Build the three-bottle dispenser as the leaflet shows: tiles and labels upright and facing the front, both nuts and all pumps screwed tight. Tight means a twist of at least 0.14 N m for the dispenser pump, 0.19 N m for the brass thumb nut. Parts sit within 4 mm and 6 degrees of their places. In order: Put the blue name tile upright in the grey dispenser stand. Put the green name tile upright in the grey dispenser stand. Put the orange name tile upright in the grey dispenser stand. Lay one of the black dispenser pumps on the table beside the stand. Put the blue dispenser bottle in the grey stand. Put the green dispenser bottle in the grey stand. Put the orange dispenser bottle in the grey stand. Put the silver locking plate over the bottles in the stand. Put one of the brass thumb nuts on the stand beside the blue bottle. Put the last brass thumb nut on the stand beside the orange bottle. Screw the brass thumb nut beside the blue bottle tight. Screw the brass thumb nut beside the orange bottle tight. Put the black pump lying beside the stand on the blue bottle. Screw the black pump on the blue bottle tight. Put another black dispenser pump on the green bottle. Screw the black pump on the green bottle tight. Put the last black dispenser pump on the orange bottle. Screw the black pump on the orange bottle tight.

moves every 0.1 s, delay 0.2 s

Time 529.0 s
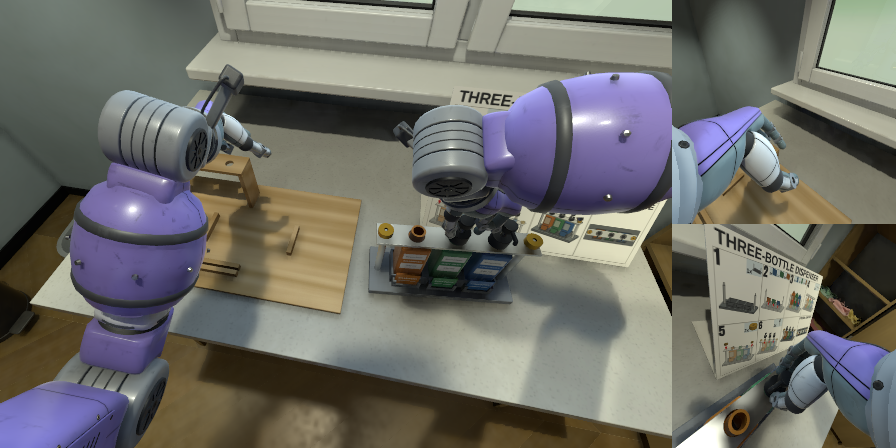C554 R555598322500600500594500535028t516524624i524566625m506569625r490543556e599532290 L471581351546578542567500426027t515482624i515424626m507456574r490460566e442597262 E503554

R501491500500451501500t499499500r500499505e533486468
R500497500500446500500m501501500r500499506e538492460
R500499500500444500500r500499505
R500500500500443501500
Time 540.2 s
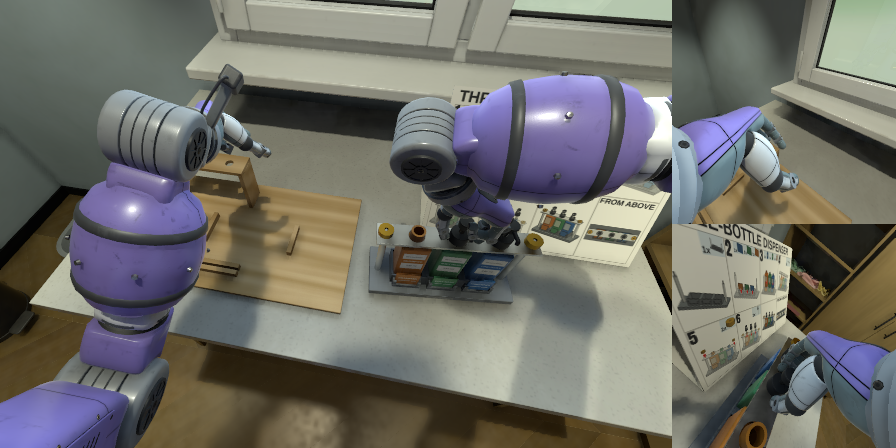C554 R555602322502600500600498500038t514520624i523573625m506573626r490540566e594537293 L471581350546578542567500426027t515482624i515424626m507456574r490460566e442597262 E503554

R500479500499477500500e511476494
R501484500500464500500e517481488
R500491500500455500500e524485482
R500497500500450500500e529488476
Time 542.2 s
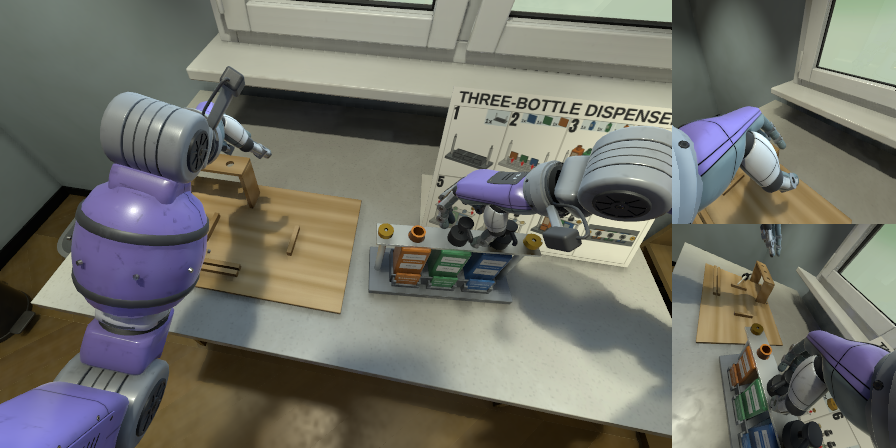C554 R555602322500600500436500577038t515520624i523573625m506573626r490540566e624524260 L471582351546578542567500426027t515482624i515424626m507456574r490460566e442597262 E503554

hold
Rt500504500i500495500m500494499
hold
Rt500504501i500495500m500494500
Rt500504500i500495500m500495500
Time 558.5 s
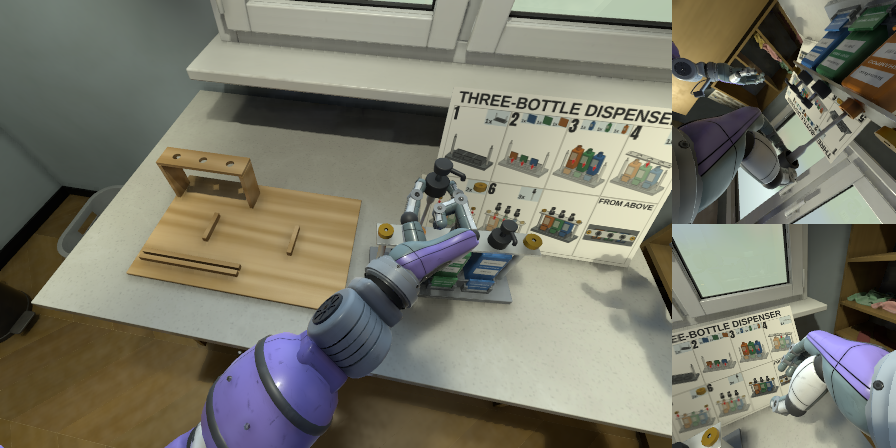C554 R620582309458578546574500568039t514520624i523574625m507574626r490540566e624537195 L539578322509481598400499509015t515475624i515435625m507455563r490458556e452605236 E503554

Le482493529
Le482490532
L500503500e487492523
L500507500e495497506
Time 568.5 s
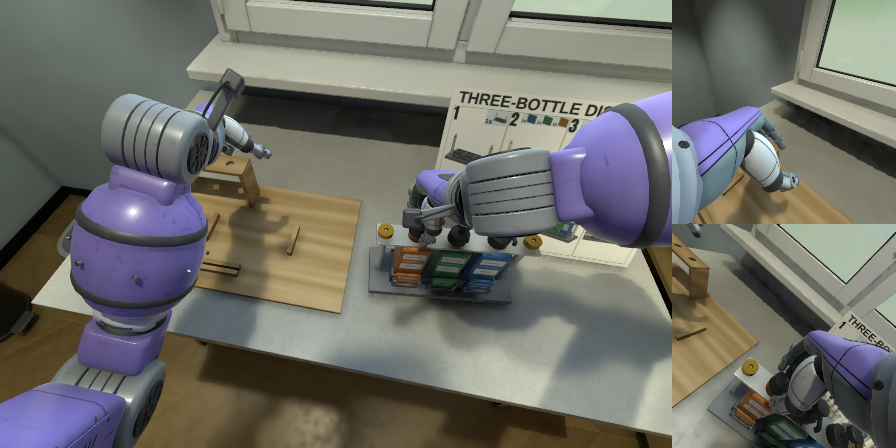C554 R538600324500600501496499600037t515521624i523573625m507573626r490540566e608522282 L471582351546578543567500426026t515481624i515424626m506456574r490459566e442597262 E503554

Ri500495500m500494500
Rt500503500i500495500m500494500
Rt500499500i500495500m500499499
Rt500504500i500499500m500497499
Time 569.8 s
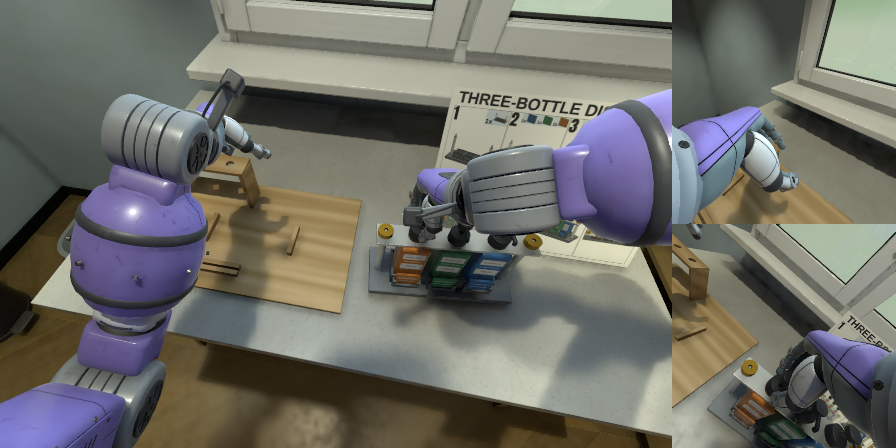C554 R538599324500600501496499600022t515527624i524565626m506564626r490540560e608522282 L471582351546578543567500426026t515481624i515424626m506456574r490459566e442597262 E503554

R500504500t500503499i500499499m500495498r500501499
Rt500504499i500499500r500501500
R499504499t501505499i500498500m500494498
R499505498t501506498i500497499m500494497
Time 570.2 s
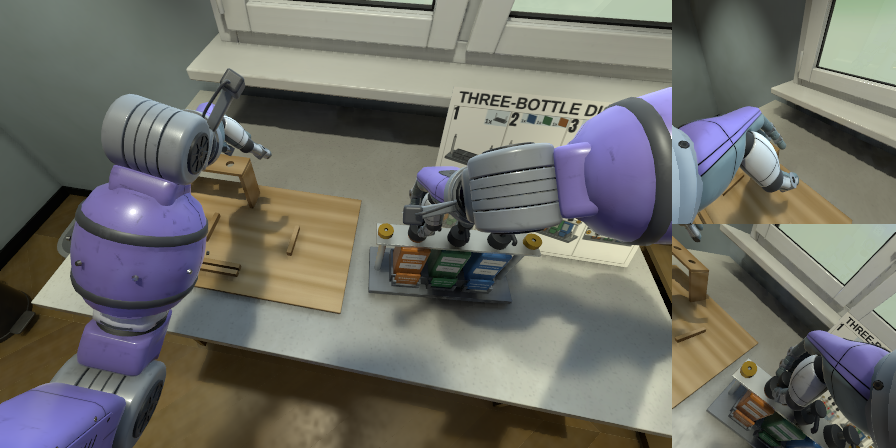C554 R538599324500600501496499600016t515532623i523562624m506563626r490541558e608522282 L471582351546578543567500426026t515481624i515424626m506456574r490459566e442597262 E503554

R500505498t501508498m500493497
R501506498
Rt501510497i499497499m500492497r500501499
R501507499
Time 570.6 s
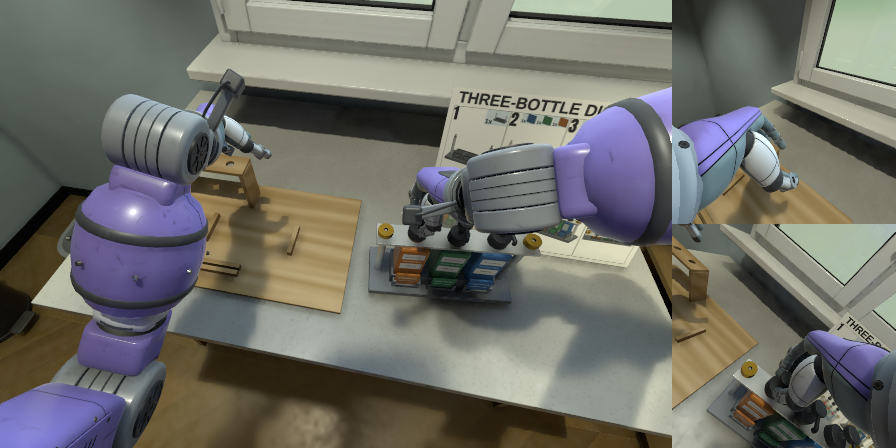C554 R538599324500600501496499600015t515532623i524561624m506563625r490542558e608522282 L471582351546578543567500426026t515481624i515424626m506456574r490459566e442597262 E503554

hold
R500508499
hold
R501509499
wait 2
R500505499t501509498r500500499
R500501498t501504499i499500500m500496498r500499501
Rt500495501i500507501m500504499r500498506
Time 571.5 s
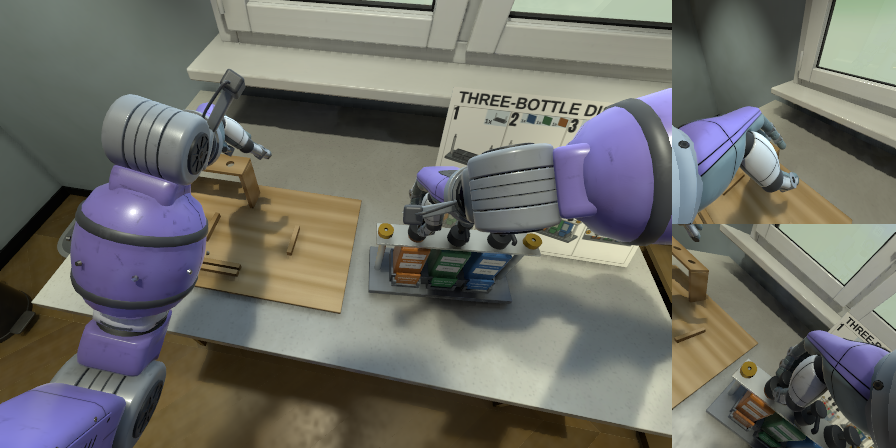C554 R538599325500600501496499600015t515532623i523561624m506564625r490543557e608522282 L471582351546578543567500426026t515481624i515424626m506456574r490459566e442597262 E503554

R500501499t500489501i501511501m500509500r500498508
R500502500t500487501i501512501m500510500
R500503500t500488502m500506501r500499504
R500504500t500496501i500502500m500502500e497500502
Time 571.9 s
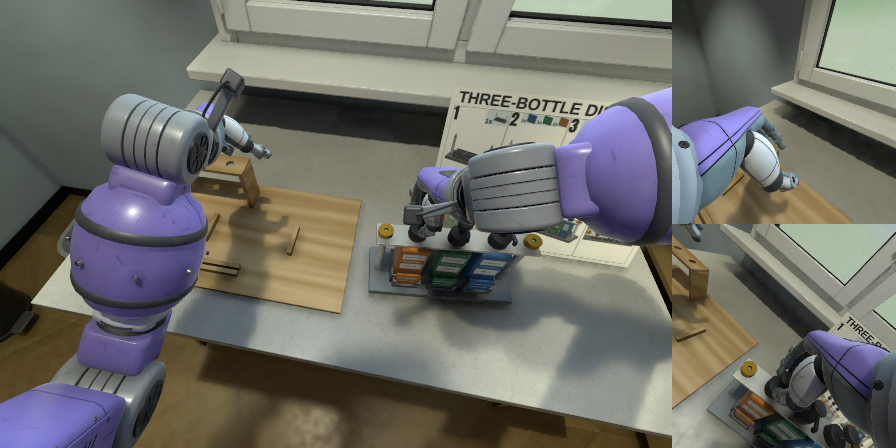C554 R538599324500600501496499600023t515529623i523567625m506567625r490541562e608522282 L471582351546578543567500426026t515481624i515424626m506456574r490459566e442597262 E503554

R500505500e498499502
R500505500t500502500
hold
hold
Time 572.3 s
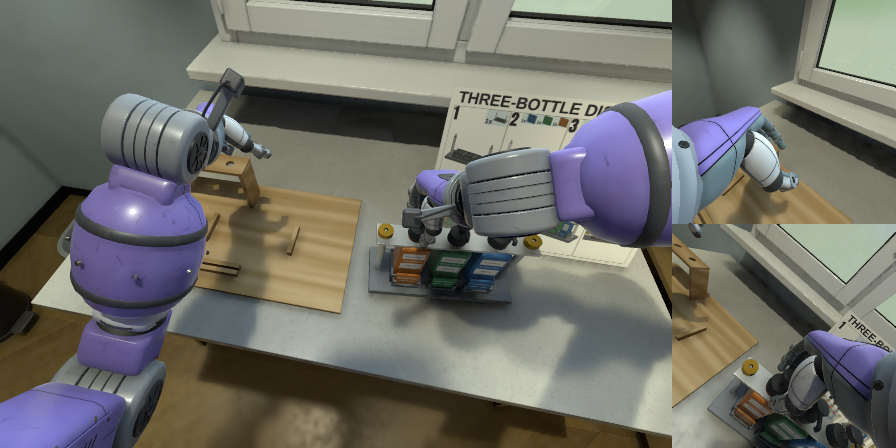C554 R538600324500600501496499600039t515519625i524574625m507573625r490540566e608522283 L471582351546578543567500426026t515481624i515424626m506456574r490459566e442597262 E503554

R501501500
hold
hold
Rt500503500i500498500m500497500
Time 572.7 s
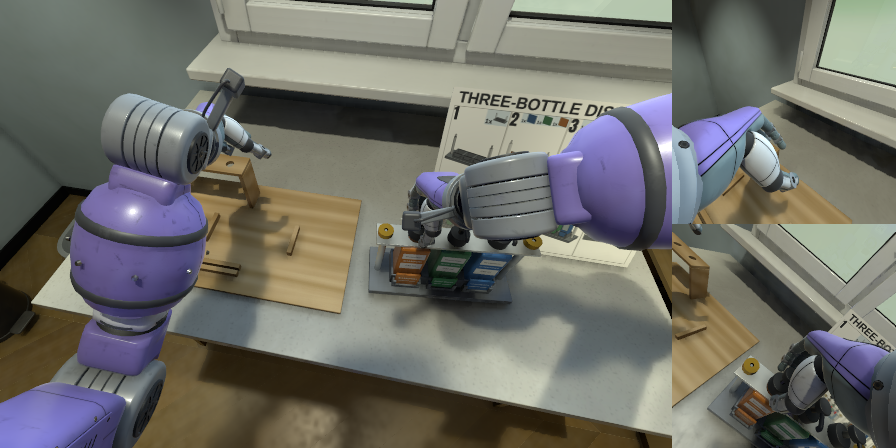C554 R539601324500600501496499600038t515520625i524573625m507573625r490540566e608523283 L471582351546578543567500426026t515481624i515424626m506456574r490459566e442597262 E503554

Rt500506500i500496500m500495500
Ri500496500
Rt500505500i500496500m500495500
Rt499505500i500496500m500495500
Rt499500500i499500500m500495500
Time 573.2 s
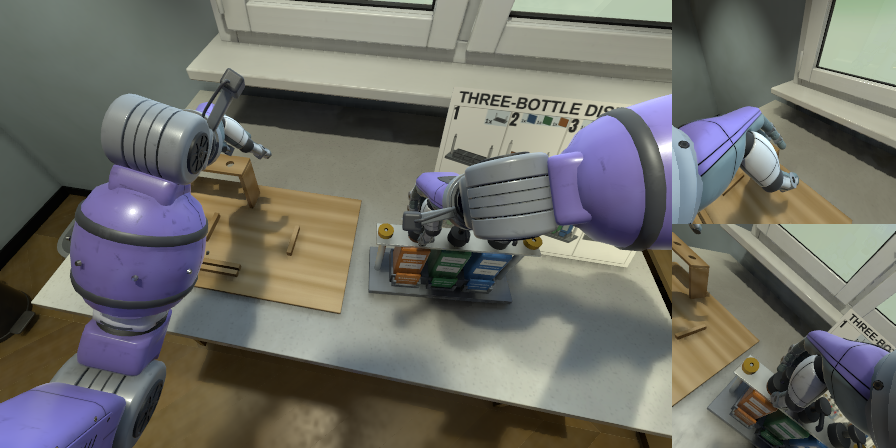C554 R539601324500600501496499600029t516525625i524570625m506569625r490540566e608523283 L471582351546578543567500426026t515481624i515424626m506456574r490459566e442597262 E503554

Rt500506498i499498499m500498499
Rt501513497i499496499m500497498r500500498
R500500500t501516496i500494499m500496498r500500497
R499499500500498500500t501511497i500495499r500500497
R499497500500496500500t501511497i499493499m499494498r500500497
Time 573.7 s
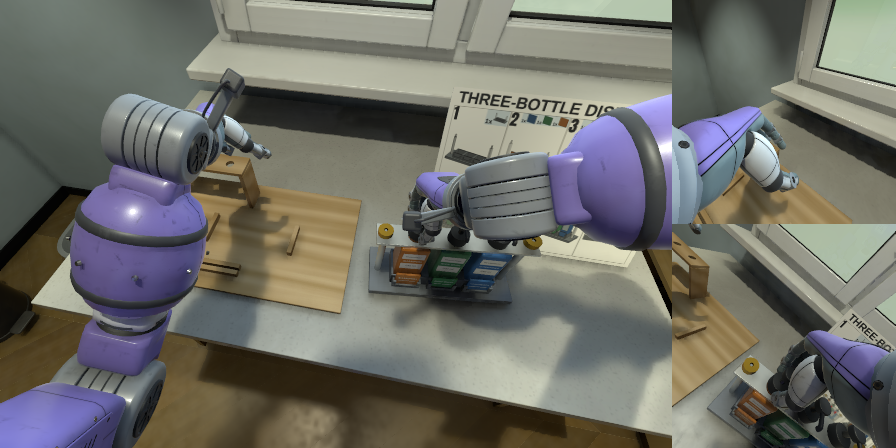C554 R539601324500600501496499600026t515527624i523569625m507567625r490540565e608523283 L471582351546578543567500426026t515481624i515424626m506456574r490459566e442597262 E503554

R500497500500496500500r500500497
R500497500500497500500t501512497m500493498r500500497
Rt501514496i499492498m500493497r500500497
Rt501515496i499491498m500493497r500501497
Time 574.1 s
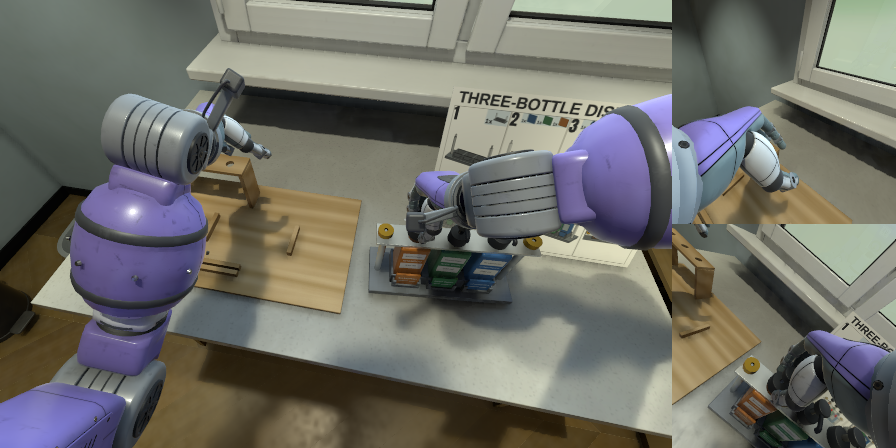C554 R538601324500600500492500600025t516528624i523569626m506567625r490540561e608522282 L471582351546578543567500426026t515481624i515424626m506456574r490459566e442597262 E503554

hold
Rr500501498
hold
R500500500500498500500
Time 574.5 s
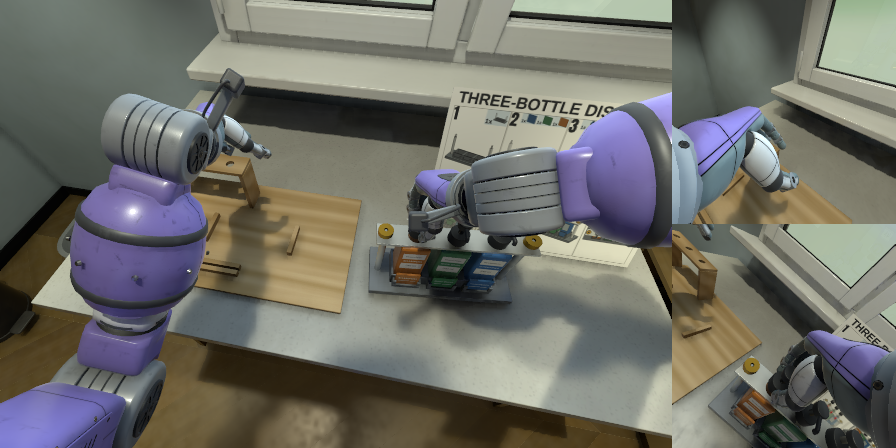C554 R538600324500600501491499600024t516528624i523568626m506566625r490541557e609522282 L471582351546578543567500426026t515481624i515424626m506456574r490459566e442597262 E503554

R500501500500489500500r500502499
R500501500500477500500
R501501500499463500500e516496481
R501501499499456500500
R500499500500464501500
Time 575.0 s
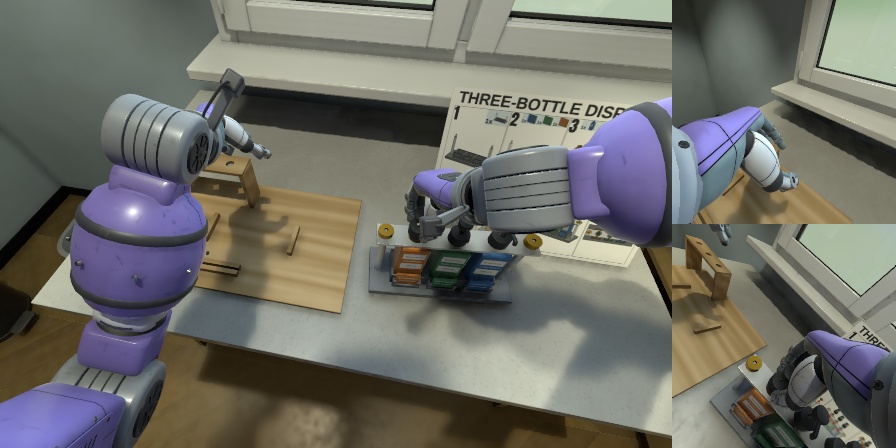C554 R538600324500600500474500597024t516528624i523568626m506566625r490543556e611521279 L471582351546578543567500426026t515481624i515424626m506456574r490459566e442597262 E503554

R499499501500475501500e502489497
R500499501500482501500e500496499
R500500500500483501500e500497500
R500499501500483500500e498497502
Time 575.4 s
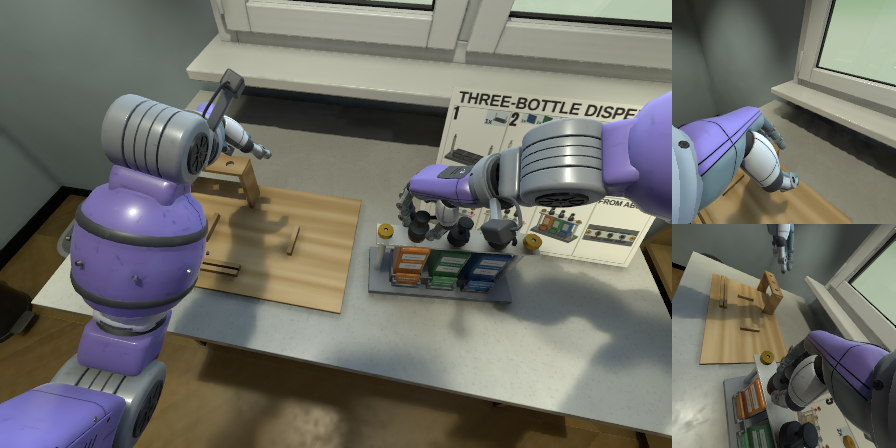C554 R538600324500600500430500571024t516528624i523568626m506566625r490543556e614517275 L471582351546578543567500426026t515481624i515424626m506456574r490459566e442597262 E503554

R500501500500482500500e500503501
R500499501500479500500e503512499
R500502499500476500500
R500500500500474500500
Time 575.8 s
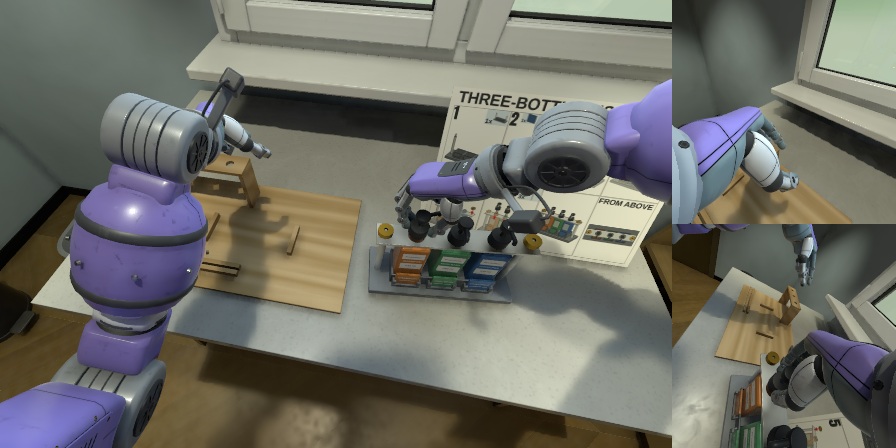C554 R538600324500600500414500552024t516528624i523568626m506566625r490543556e613516275 L471582351546578543567500426026t515481624i515424626m506456574r490459566e442597262 E503554

R500500500500472500500
R500500500500464500500
R500500500500454500500e481516521
R499500500500450501500
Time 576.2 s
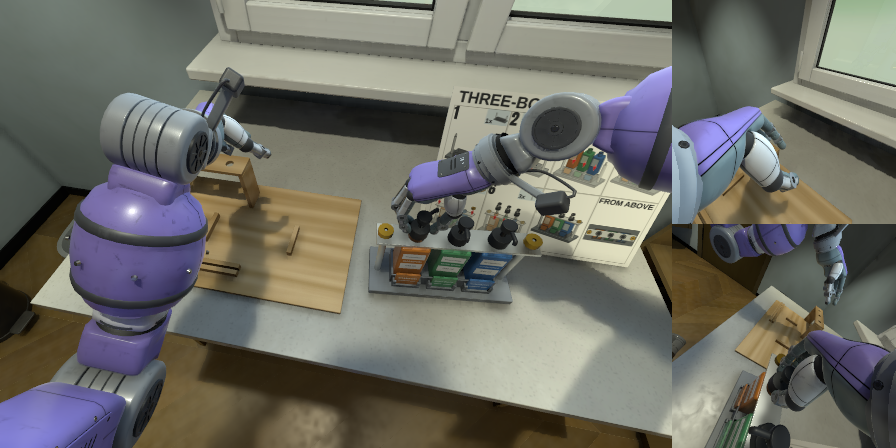C554 R539600324500600500402500517024t516528624i523568626m506566625r490543556e613524277 L471582351546578543567500426026t515481624i515424626m506456574r490459566e442597262 E503554

R499500500500450501500e468508529
R499501500500459500500
R499500500500468499500t500515496m500494499
R500502500500482499500
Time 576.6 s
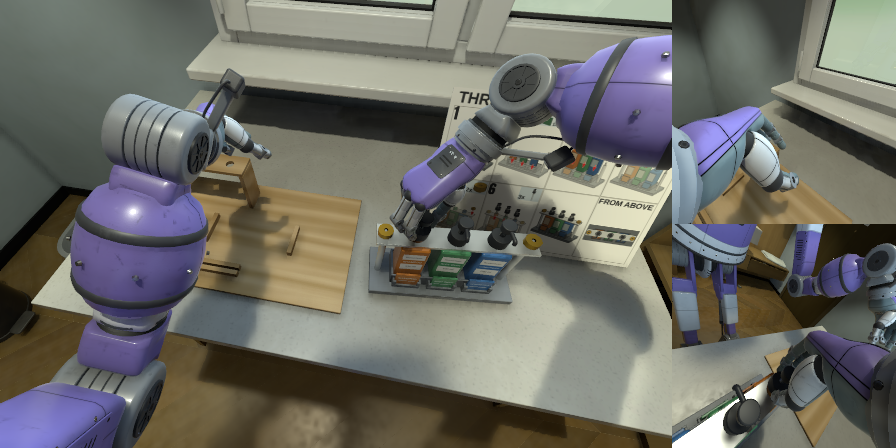C554 R539601324499600500413499451024t516528624i523568626m506566625r490543556e603530286 L471582351546578542567500426026t515481624i515424626m506456574r490459566e442597262 E503554

R501503500500493499500
R501503500
R500502500500502499500
R500501499500512500500
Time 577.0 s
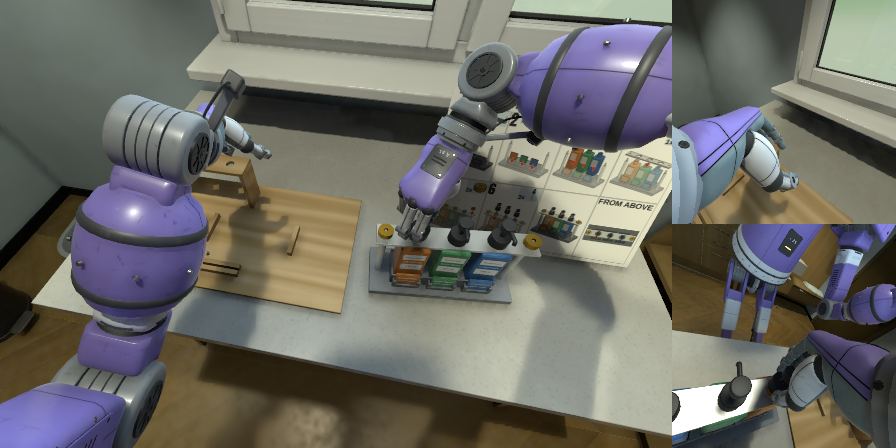C554 R538601324499600499432499427024t515528624i523568626m506566626r490543556e597532291 L471582351546578543567500426026t515481624i515424626m506456574r490459566e442597262 E503554

R500500499500524500500e518496488
R501500499500537500500
R501500500500546499500t504515496m500493497e531492473
R501500500500551500500
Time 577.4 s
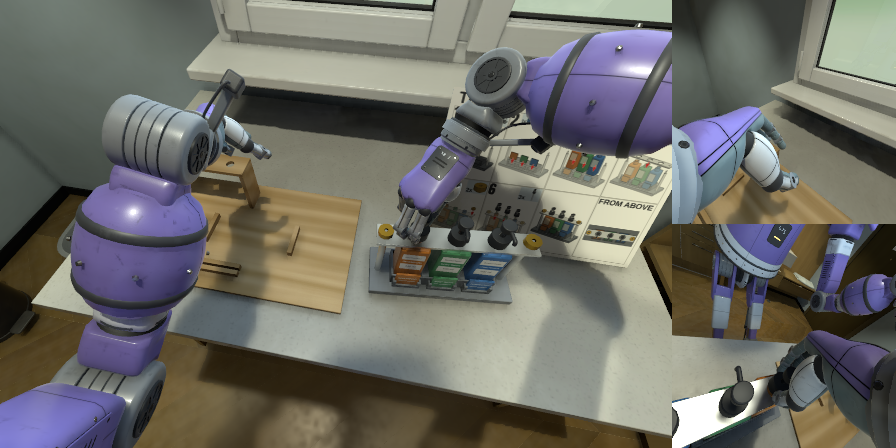C554 R538601324500600499421499439024t513528624i523567626m506566626r490543556e600531289 L471582351546578542567500426026t515481624i515424626m506456574r490459566e442597262 E503554

R500501500501550500500e524483475
R500500499501541501500
R500500499500531501500
R500500500500527500500
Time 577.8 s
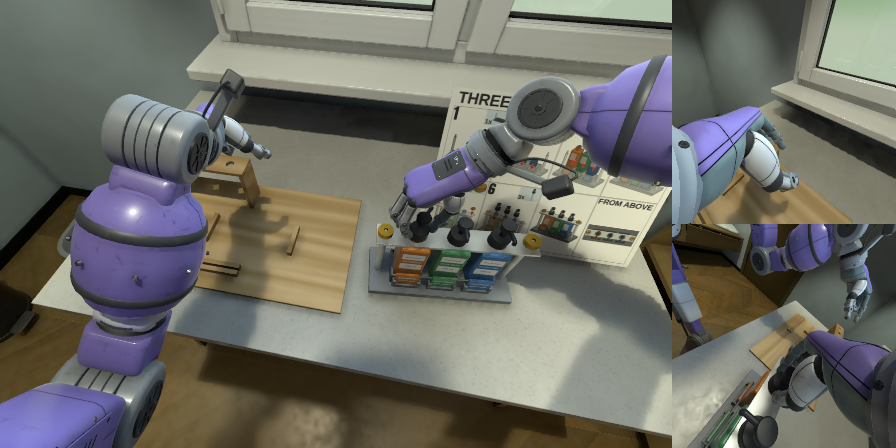C554 R539602324501600500400501504024t515528624i523567626m506566625r490543556e611526279 L471582351546578542567500426026t515481624i515424626m506456574r490459566e441597262 E503554

R500500500500525500500
R499500499500522501500e501491497
R499500499500519500500
R500500500500518500500
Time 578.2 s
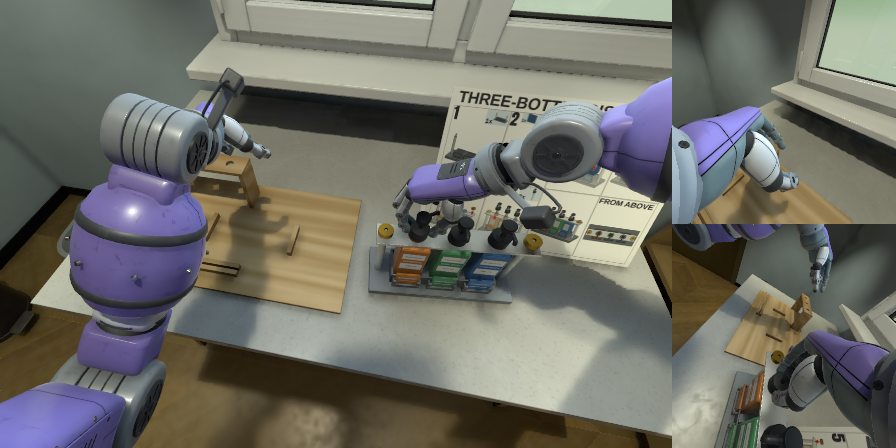C554 R539601324500600500411501545024t515528624i524567626m506566625r490543556e614519275 L471582351546578543567500426026t515481624i515424626m506456574r490459566e442597262 E503554

R500500500500517500500
R500500500500517500500
R500500500500519500500
R500501500500530500500
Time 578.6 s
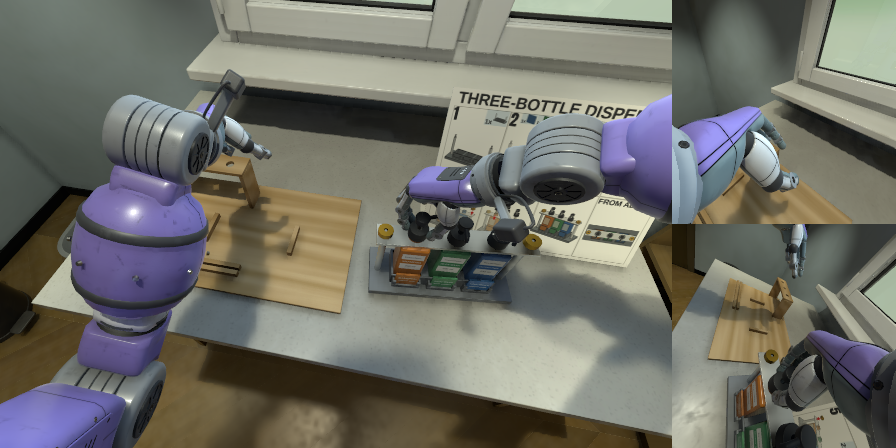C554 R539602324500600500426500567024t515528624i524567626m506566625r490543556e615521274 L471582351546578542567500426026t515481624i515424626m506456574r490459566e442597262 E503554

R500501500500542500500e493519509
R499500500501548500500
R499500500501550499500
R499500500500551499500e467514533
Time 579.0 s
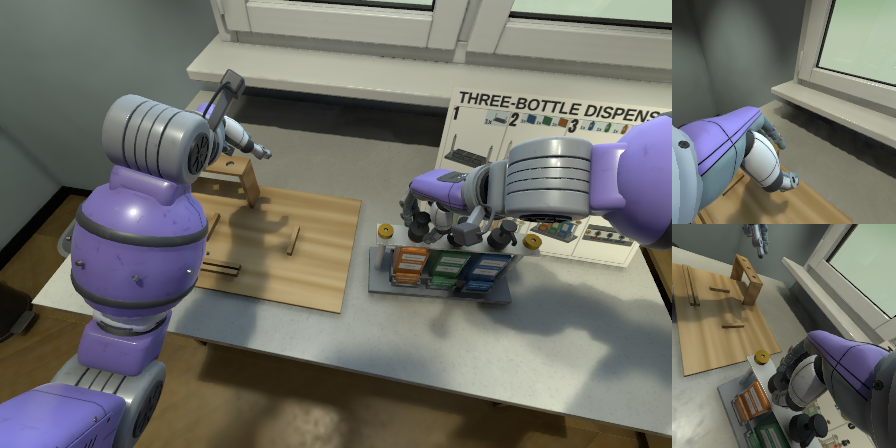C554 R539602324500600499461501592024t515528624i524567626m506566625r490543556e615528275 L471582351546578543567500426026t515481624i515424626m506456574r490459566e441597262 E503554

R500500500500551499500
R500500501500550499500e460514531
R499501500500550499500e458510529
R499500499499542499500e464499523
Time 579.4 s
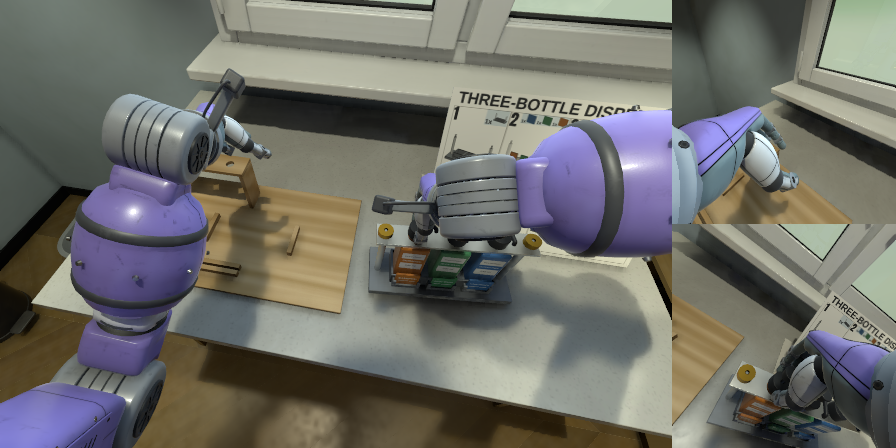C554 R539602324499600500533500594024t515528624i524568626m506566625r490543556e603535286 L471582351546578543567500426026t515481624i515424626m506456574r490459566e442597262 E503554

R499500499499532499500e472491517
R500500500499519499500
R500500500500507499500t504515496i499491497m500494498
hold
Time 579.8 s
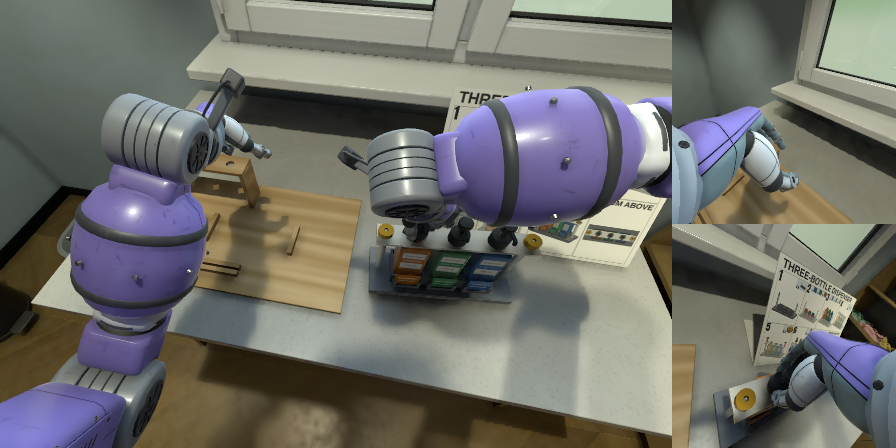C554 R538602324500600501582500558024t515528624i524568626m506566625r490543556e589535296 L471582351546578543567500426026t515481624i515424626m506456574r490459566e442597262 E503554

hold
R500500500499499499500t502512497i499493498m500495499
R500500500499498500500t500505499i499497499m500498499
R500500500500498500500t499500500i500501500m500501500
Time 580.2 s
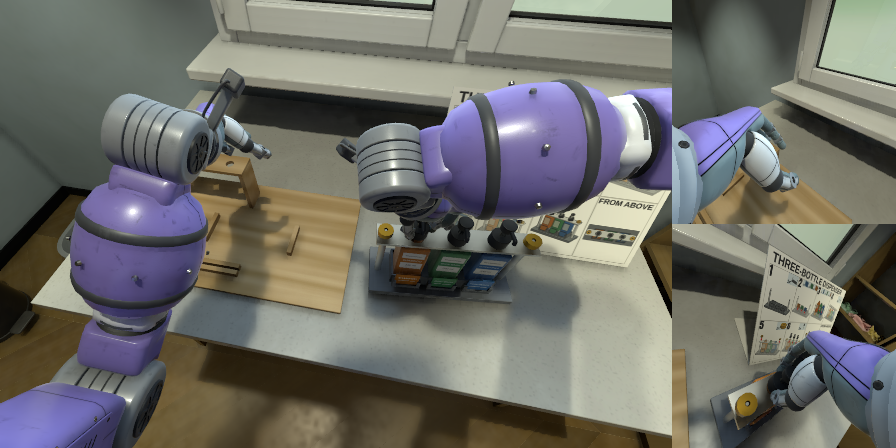C554 R538602324500600501585499553024t516527624i524567625m506566625r490543556e587535296 L471582351546578543567500426026t515481624i515424626m506456574r490459566e442597262 E503554

R500498500500498500500t500499500i500501500m500501500e501494500
R500490500500500500500t500498500i500502500m500502500e499485502
R500481500t500498500i500502500m500502500e499478502
R500477500499490500500t500495500i500505500m500505500r500499501e505476498
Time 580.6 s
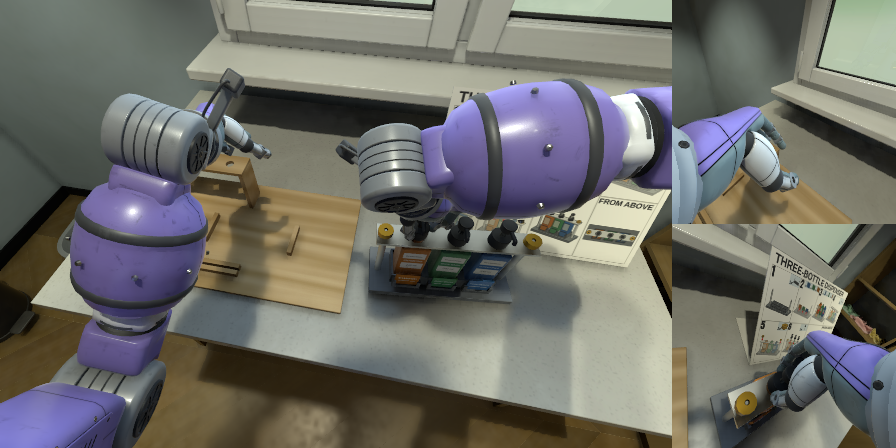C554 R538602324501600500584500555027t516526625i524569625m506567625r490543556e588534296 L471582351546578543567500426026t515481624i515424626m506456574r490459566e442597262 E503554

R500478500499476500500i500503500r500498505e516477491
R501485500499461500500t499497500r500499505e528481483
R500492500500451501500r500499505e539490474
R500497499500448501500m500501500r500499505
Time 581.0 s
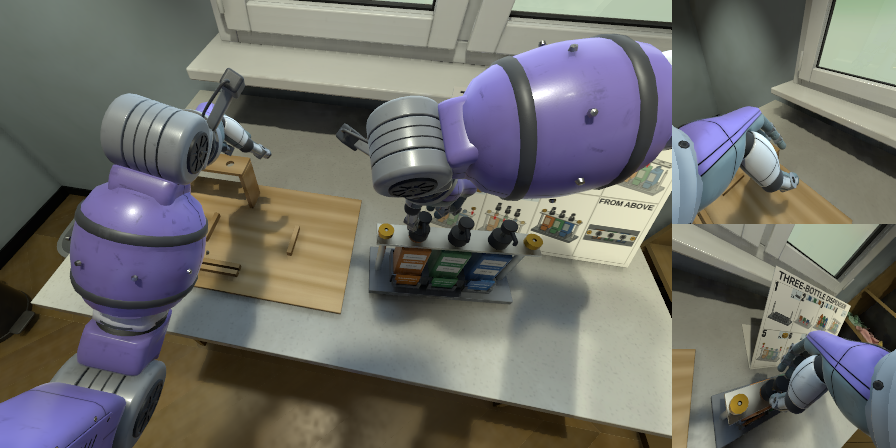C554 R538593324501600499574500567036t516522625i524573625m506572625r490542557e591525295 L471582351546578543567500426026t515481624i515424626m506456574r490459566e442597262 E503554

R501498499500446501500r500499505
R500500500500446501500e538497461
R500500500500447501500
R501500500500451501500e519490474
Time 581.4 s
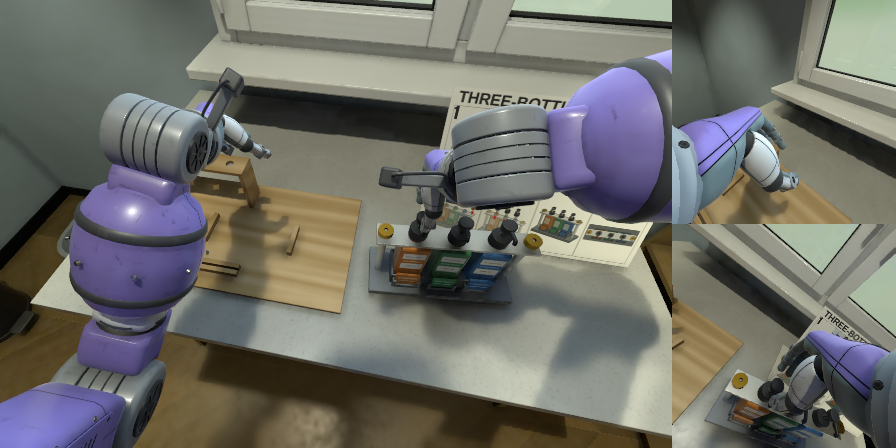C554 R538591323501600499509501600038t515521625i524573625m506573625r490540564e607522283 L471582351546578543567500426026t515481624i515424626m506456574r490459566e442597262 E503554

R501501500499458501500
R500500501500461501500
R500499501500465502500
R501500502500468501500e498499502
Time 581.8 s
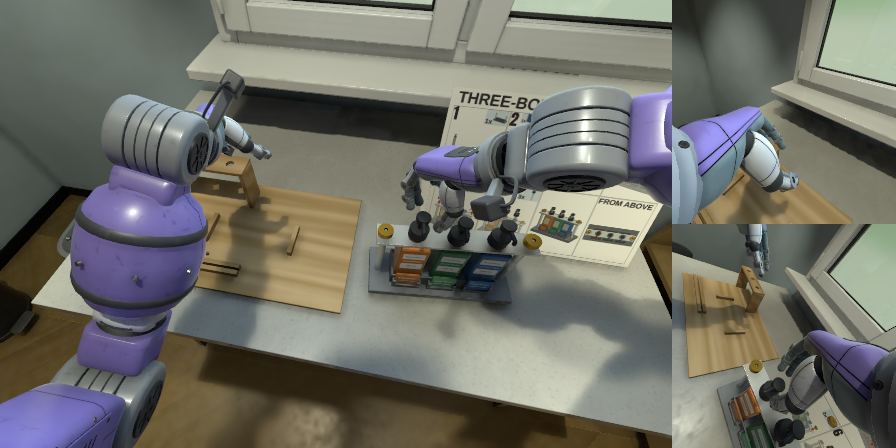C554 R538591323502600499442502581038t515521625i524573625m506573625r490540566e616518272 L471582351546578542567500426026t515481624i515424626m506456574r490459566e442597262 E503554

R500500502500468501500e499514504
R500500501500465500500e499529506
R500501500499460500500e495535511
R500499500499455501500
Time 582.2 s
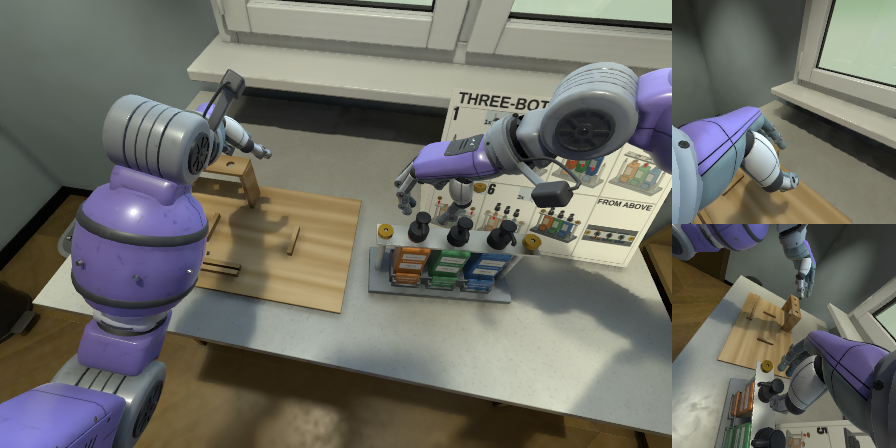C554 R538591324501600500410501543038t515521625i524573625m506573625r490540566e616518273 L471582351546578543567500426026t515481624i515424626m506456574r490459566e442597262 E503554

R499500500499450501500
R499502500500450501500
R499507500500459500500e473507525
R500513500500470500500e478505519
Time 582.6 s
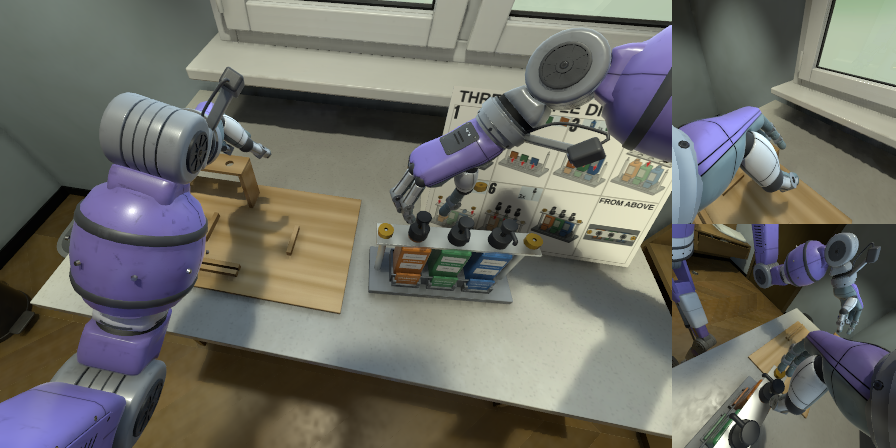C554 R538590324501600499402500480038t515520625i524573625m506573625r490540566e611529280 L471582351546578543567500426026t515481624i515424626m506456574r490459566e442597262 E503554

R501520500500486499500
R501523499
R500517500
R500512500
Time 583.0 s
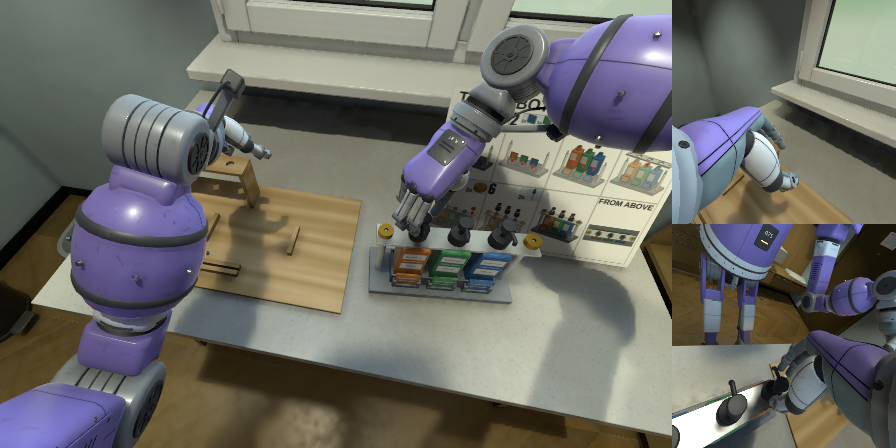C554 R538596323500600499420499440038t515521625i524573625m506573625r490540566e602533287 L471582351546578542567500426026t515481624i515424626m506456574r490459566e442597262 E503554

R500506500
hold
hold
Rt500503500i500499500m500498500
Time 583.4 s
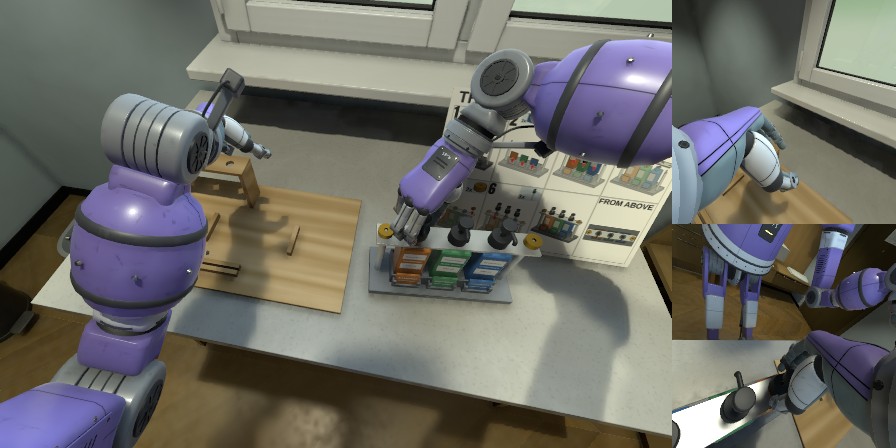C554 R538601323501600499420500440038t515521625i524573625m506573625r490540566e601536288 L471582351546578543567500426026t515481624i515424626m506456574r490459566e442597262 E503554

Rt500506500i500495500m500495500
Rt500506500m500495500
Rt500505500i500495500m500495500
Rt500501500i500495500m500495500
Ri500495500m500500499
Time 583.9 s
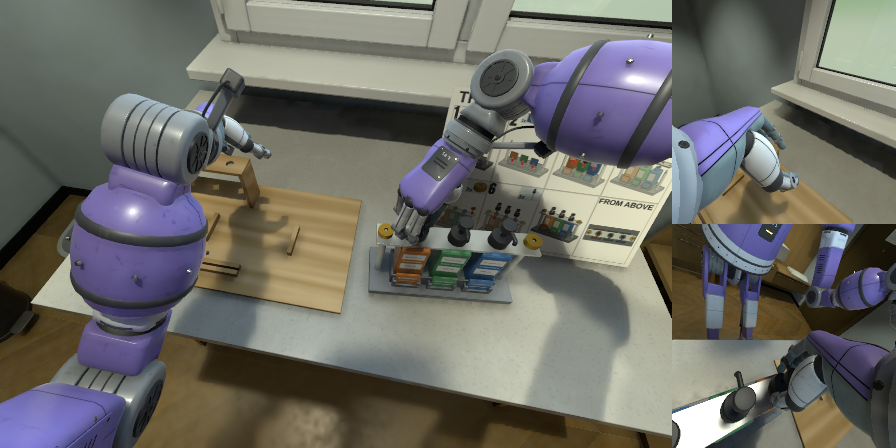C554 R538601323501600499420500440029t515525625i524569625m506569625r490540566e601536288 L471582351546578543567500426026t515481624i515424626m506456574r490459566e442597262 E503554

Rt500503499i500499500m500499499
R500501501500509500500t501511498i499499500m500497499r500500499
R500501501500521500500t501516496i499496498m500493498r500500497
R501500500500534500500t501516496i499494498m500492498e523495480
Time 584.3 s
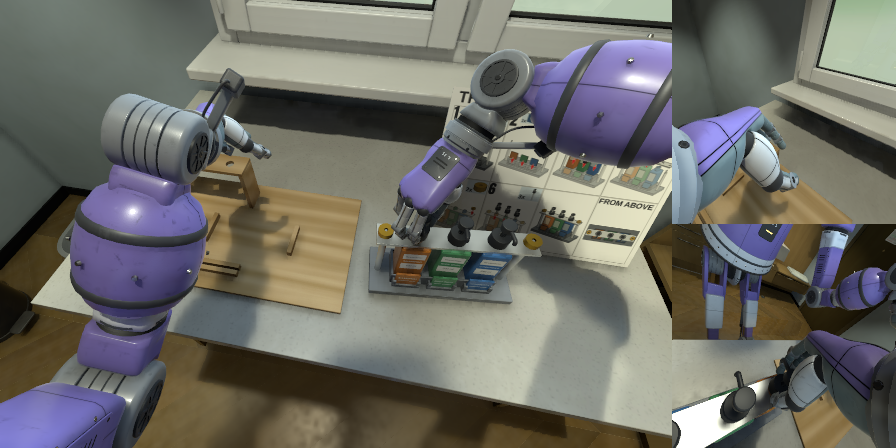C554 R538601323501600499419500441027t515525625i524567626m506568625r490540566e601536288 L471582351546578543567500426026t515481624i515424626m506456574r490459566e442597262 E503554

R501500500500544500500i499492498m499491497r500500497
R500500500501547501500t502516496m499490497r500500497
R500500500501545501500e520483478
R500500500500541501500m500491497r500500497
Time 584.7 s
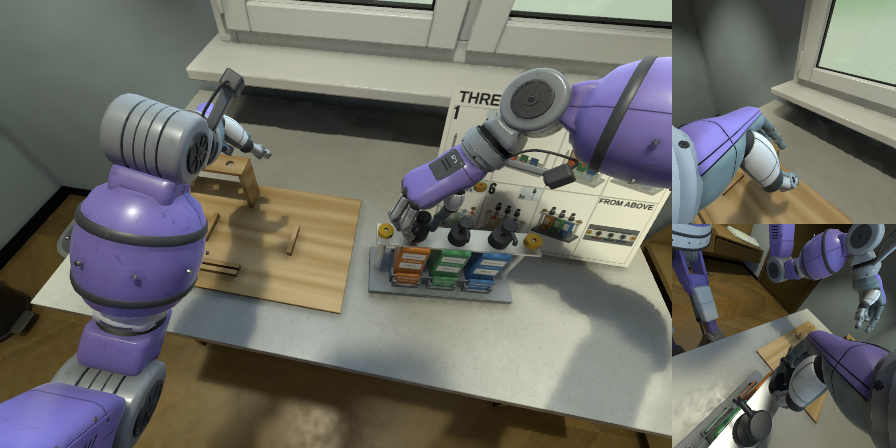C554 R539602324501600499400501491025t514527624i524566625m506568625r490541562e609534280 L471582351546578542567500426026t515481624i515424626m506456574r490459566e442597262 E503554

R500500500500536500500
R500501499500532500500r500501497e506486493
R500501499500532501500
R500501499500533501500
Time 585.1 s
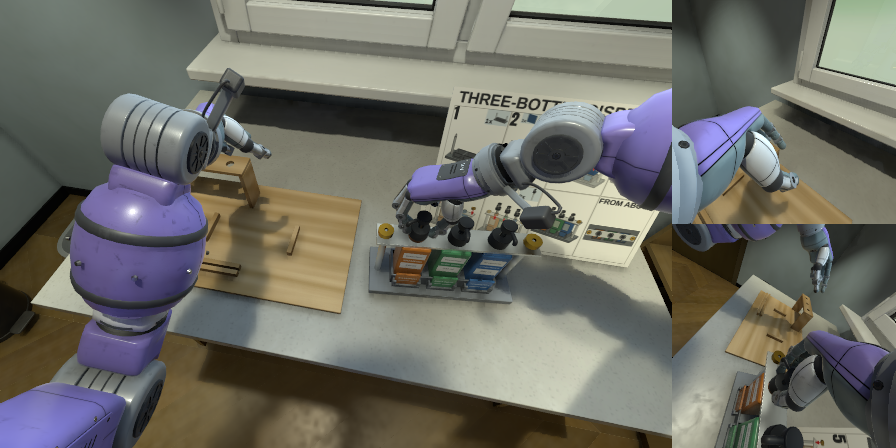C554 R539602324500600499411501546025t515527625i524566625m506567625r490541559e616527273 L471582351546578543567500426026t515481624i515424626m506456574r490459566e442597262 E503554

R500500500500535500500r500501499
R500500501500539500500
R500501501500545500500e490517512
R500501501500549500500
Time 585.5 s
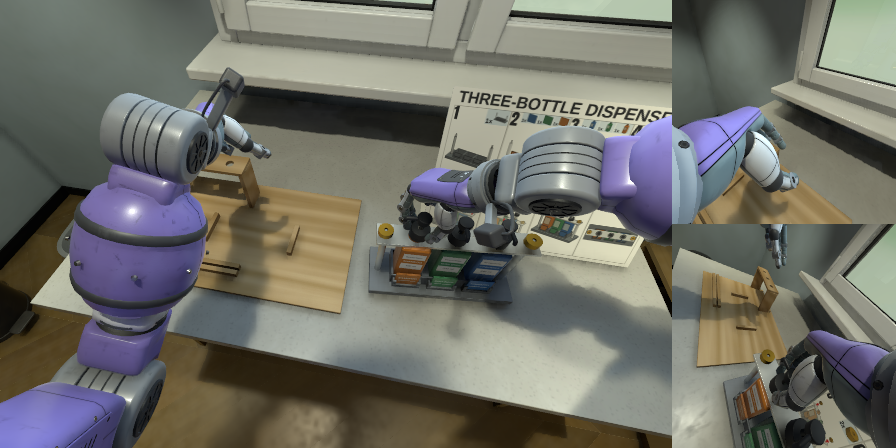C554 R538602323499600499443500582025t515527625i524566625m506567625r490542557e617529271 L471582351546578543567500426026t515481624i515424626m506456574r490459566e442597262 E503554

R500500501500551499500
R500500501500552499500e466515534
R500501500500551499500
R500501500500552499500
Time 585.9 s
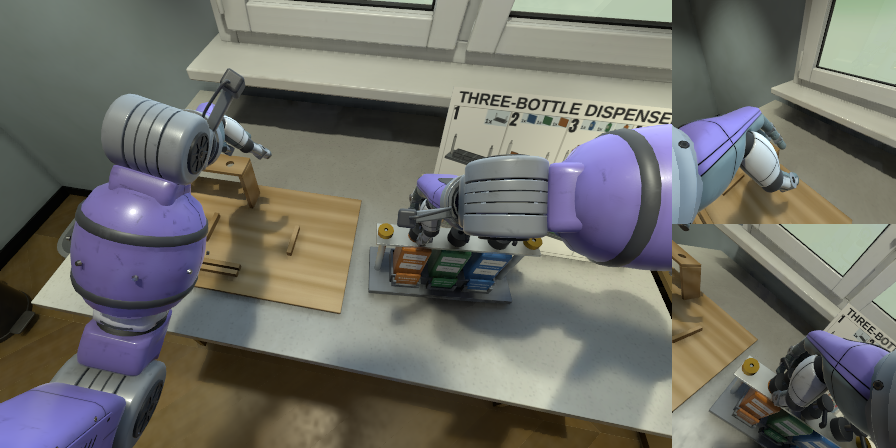C554 R538602324498600500510500599025t515527625i524566625m506567625r490542557e611537279 L471582351546578543567500426026t515481624i515424626m506456574r490459566e442597262 E503554

R500501499499552499500t503517495r500501499e458507529
R500501499499547499500e461489527
R500500500499539498500e468483522
R500500500499527499500e478488514
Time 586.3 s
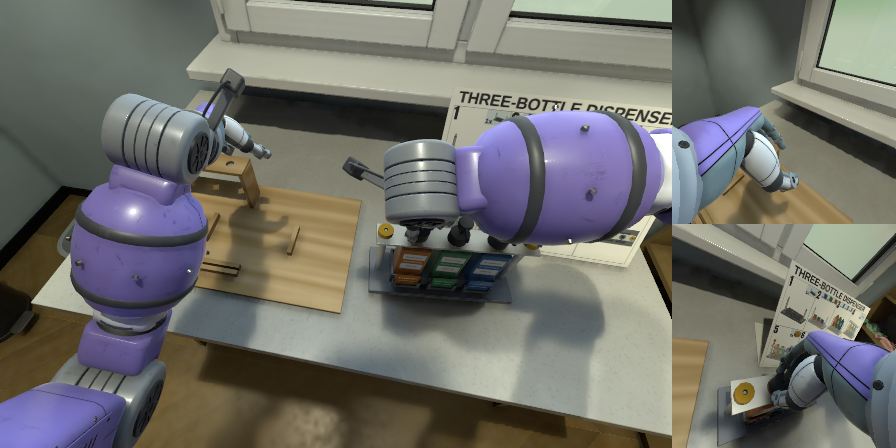C554 R538602324498600502576501566025t515527625i524566625m506567625r490543556e595542291 L471582351546578543567500426026t515481624i515424626m506456574r490459566e442597262 E503554

R500500499499514499500
hold
hold
R500500500
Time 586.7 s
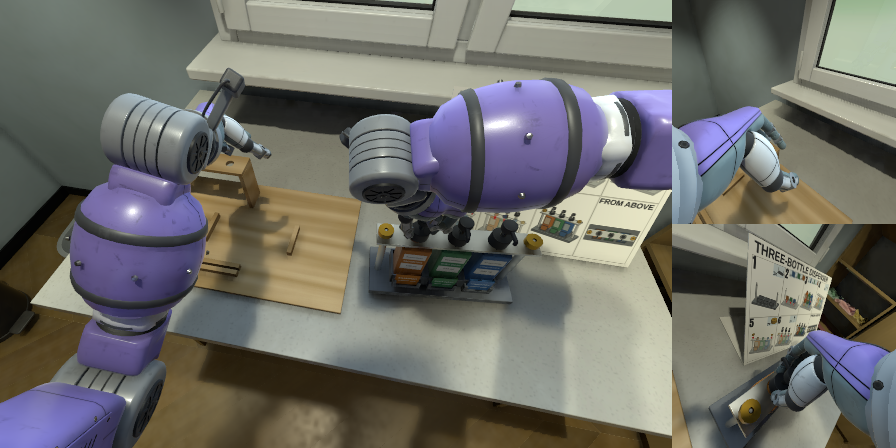C554 R538602323500600502593500537025t516527624i524567625m506567625r490543556e585537297 L471582351546578543567500426026t515481624i515424626m506456574r490459566e442597262 E503554

Rt501510498i499495499m500495498
R500500500500499500500t500502500i500499500m500499500e501495500
R500500500500498500500t500499500i500501500m500501500e500492501
R500500500500498500500t500499500i500502500m500502500
R500496500t500499500i500502500m500502500
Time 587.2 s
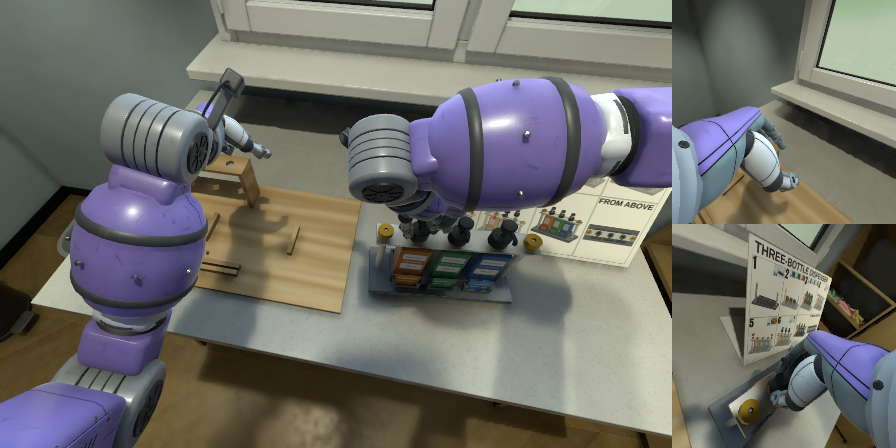C554 R539602324500600501592500538026t516526625i524567626m506568626r490543556e585536297 L471582351546578543567500426026t515481624i515424626m506456574r490459566e442597262 E503554

R500488500499501500500t500498500i500503500m500503500
R500481500499498500500t500495500i500505500m500505500r500499503
R500478501499486500500i500504500m500503500r500498506
R500479501500472500500r500497507e517479492
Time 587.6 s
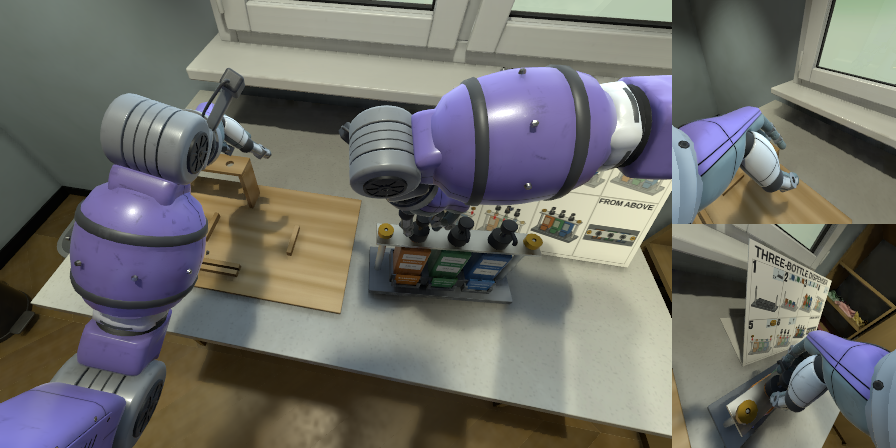C554 R538599323500600500592500539032t516524625i524570626m506571626r490543556e585534298 L471582351546578543567500426026t515481624i515424626m506456574r490459566e442597262 E503554

R500487500500459500500t499499500r500498506e526479486
R500494499500451500500r500499504e536484478
R501498500500447500500r500500503e541488471
R501499500500447501500
